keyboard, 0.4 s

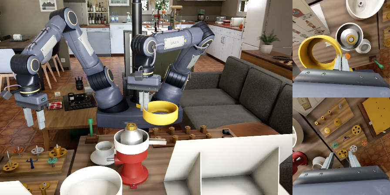R -405 412 792, 0 100 0, -92 0 39, 46. L -6 348 806, 1 100 1, -96 0 27, 2. Base. Camera 614, 0 36 93, 100 0 0

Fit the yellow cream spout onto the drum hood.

L> a56 r21 w1 e16 x2
